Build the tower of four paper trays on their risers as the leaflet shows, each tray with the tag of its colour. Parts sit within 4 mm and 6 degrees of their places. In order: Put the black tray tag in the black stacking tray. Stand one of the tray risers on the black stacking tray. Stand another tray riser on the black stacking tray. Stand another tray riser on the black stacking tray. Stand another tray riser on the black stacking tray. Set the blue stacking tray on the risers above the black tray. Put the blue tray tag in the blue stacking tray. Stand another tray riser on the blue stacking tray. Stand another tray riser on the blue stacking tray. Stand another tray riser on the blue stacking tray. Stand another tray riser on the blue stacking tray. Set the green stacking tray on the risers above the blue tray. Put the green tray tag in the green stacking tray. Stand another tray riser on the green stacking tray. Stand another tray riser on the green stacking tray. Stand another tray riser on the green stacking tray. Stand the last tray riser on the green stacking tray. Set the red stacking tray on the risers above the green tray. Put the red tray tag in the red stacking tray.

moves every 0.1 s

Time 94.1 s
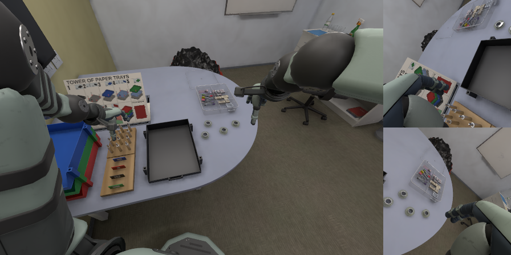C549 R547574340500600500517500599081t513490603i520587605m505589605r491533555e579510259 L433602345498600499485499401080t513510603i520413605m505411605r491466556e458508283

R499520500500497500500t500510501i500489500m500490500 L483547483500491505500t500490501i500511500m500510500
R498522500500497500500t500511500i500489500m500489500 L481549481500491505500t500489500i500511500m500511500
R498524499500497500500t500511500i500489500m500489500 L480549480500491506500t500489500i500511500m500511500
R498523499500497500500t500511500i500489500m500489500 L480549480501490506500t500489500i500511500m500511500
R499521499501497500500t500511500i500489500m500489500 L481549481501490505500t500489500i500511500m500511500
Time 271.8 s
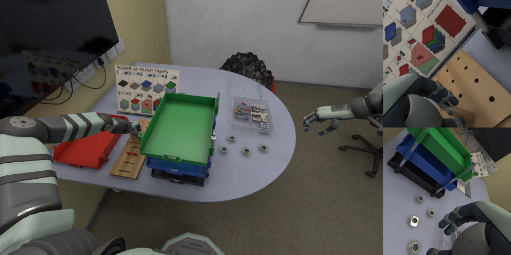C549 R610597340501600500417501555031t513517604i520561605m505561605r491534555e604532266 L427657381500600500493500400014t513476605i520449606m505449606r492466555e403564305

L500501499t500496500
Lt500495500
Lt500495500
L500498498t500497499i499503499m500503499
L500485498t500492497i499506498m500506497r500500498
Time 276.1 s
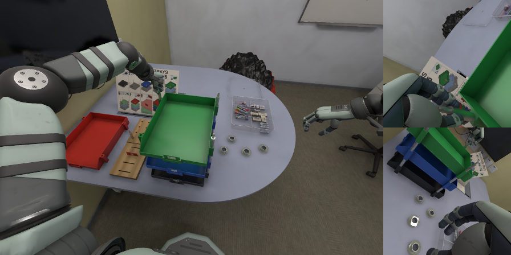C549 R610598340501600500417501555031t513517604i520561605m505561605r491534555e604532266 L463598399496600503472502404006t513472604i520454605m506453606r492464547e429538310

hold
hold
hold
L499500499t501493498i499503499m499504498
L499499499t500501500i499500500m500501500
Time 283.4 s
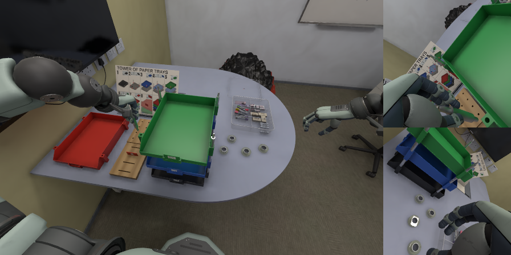C549 R610597341501600500417501555031t513517604i520561605m505561605r491534555e604533266 L450588344499600500482500402005t513472604i520455605m505453605r492464547e394534278

L505505493
L501506497
hold
hold
hold
L501504499
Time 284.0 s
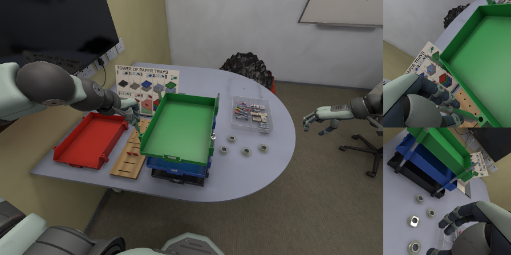C549 R610597341501600500417501555031t513517604i520561605m505561605r491534555e604533266 L452590342500600500482500402005t513472604i520455605m505453605r492464547e394534278

L501508500502500500500
L501510500
L500509499
L499511498
L499513498
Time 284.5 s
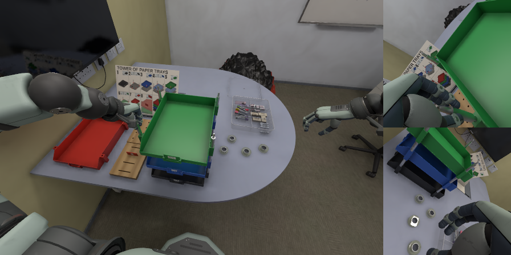C549 R610597341501600500417501555031t513517604i520561605m505561605r491534555e604533266 L452595342499600501482501402005t513472604i520455605m505453605r492464547e394535279

L500511499
L500506499
hold
hold
hold
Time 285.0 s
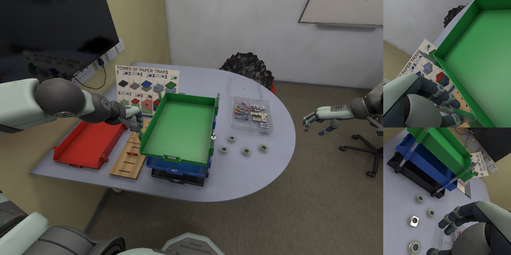C549 R610597341501600500417501555031t513517604i520561605m505561605r491534555e604533266 L452598342499600501482501402005t513472604i520455605m505453605r492464547e394536280

hold
hold
L499500499
hold
hold
R497499503502501498500 Lt501490497i499505498m500505498
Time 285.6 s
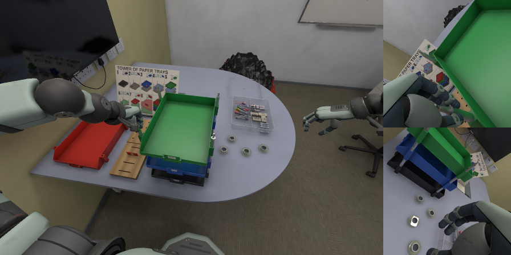C549 R610598341501600500417501555031t513517604i520561605m505561605r491534555e604533266 L452598342499600501482501402005t513472604i520455605m505453605r492464547e393537280

R496499508504503496500 L499499499t500497499i500502499m500502499
R494499511505503495500 Lt500501500i500499500m500499500
R494500511505503495500 L499498499
R494500512506504495500 Lt500501500i499499500m500499500
R494500514507504494500 L500500499i500499500m500499500
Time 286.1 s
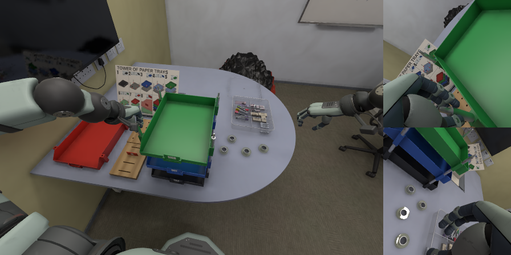C549 R607598348510599510421502561031t513517604i520561605m505561605r491534555e599528268 L452598342499600501482501402009t513474604i520453606m505451605r492464547e394536280

R494500514507504494500 L500500498t500503500i500497500m500497500
R494500515507505494500 L500496498t500507500i500491500m500491500r500501502
R494500515506505493500 L500483499t500509500i500487500m500489500r500502505
R493500515506504493500 L502470500500501500500r500502506
R493500514507504494500 L511466504502505502500t500503500i500494500r500501505
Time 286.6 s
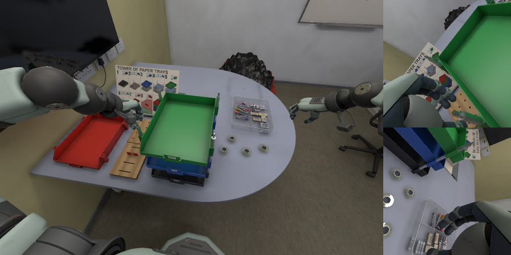C549 R604598357523595520426504567031t513517604i520561605m505561605r491534555e592524271 L453590343499600502480501402030t512483604i520440606m505440605r492466552e395534278

R494500514507505494500 L522471509503508505500r500500504
R495500515507505494500 L533486516504511507500t500499500
R494501516507504494500 L540500520505514508500e533485526
R494501516507504494500 L542508521506515509500r500500501
R493500515507504493500 L541509521506515509500
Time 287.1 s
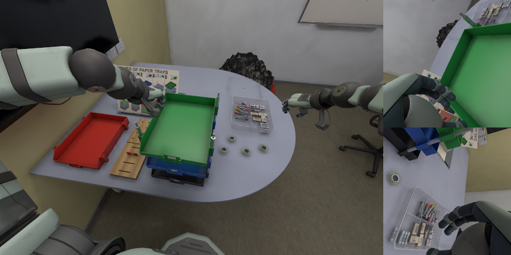C549 R601598365535589529432503574031t513517604i520561605m505561605r491534555e584523275 L471587353486598511458505409030t513482604i520439606m505439605r492466555e410524287

R493500514507504493500 L541509520506516508500
R493500513506504494500 L541509519506516508500
R494499513506504495500 L541509520506515509500
R495499512505504495500 L541509521506515509500
R495501510505503495500 L540509521506515508500
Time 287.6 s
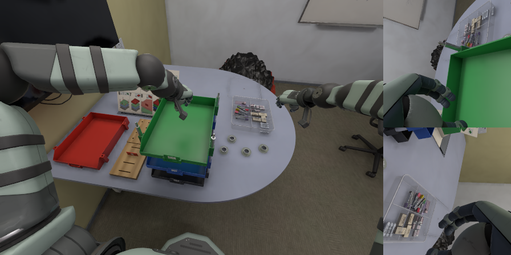C549 R599598372545582535438501578031t513517604i520561605m505561605r491534555e577523279 L491591364477594525435504424030t513482604i520439606m505439605r492466555e431522299

R495501509505503495500 L538509519506515508500
R496500507504502497500 L533507516505513507500
R497499505502502498500 L528505513504510506500e527510512
R498499503502501498500 L519504509503507504500
R498499503502501498500 L512503505502505502500
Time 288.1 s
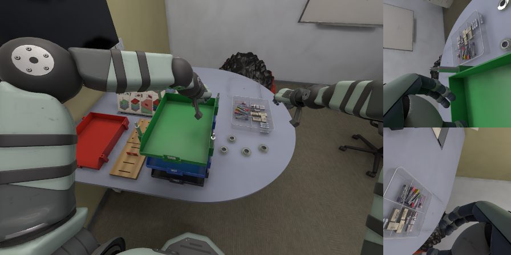C549 R597599377552577538441500581031t513517604i520561605m505561605r491534555e572524281 L507595373472588538420500440030t513482604i520439606m505439605r492466555e446526305

L505501502
L500500500501501500500
L499499499
hold
R499500499 B500500501
B501503506
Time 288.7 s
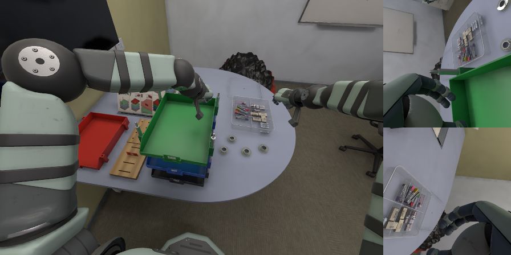C549 R597599377552576538441500581031t513517604i520561605m505561605r491534555e572524282 L508595374472588539419500442030t513482604i520439606m505439605r492466555e447526305

B504509516
B506516528
B509523540
B511529550
B512534559
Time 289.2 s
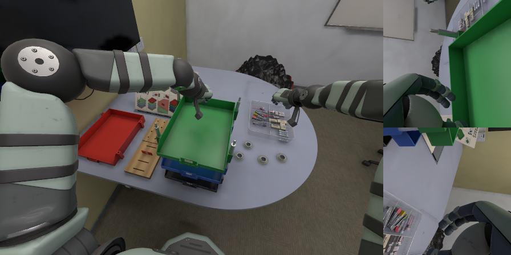C549 R596599378552577538441500581031t513517604i520561605m505561605r491534555e571524282 L508595374472588539419500441030t513482604i520439606m505439605r492466555e446526306

B513538566
B514541572
B515544577
B516545580
B516546580
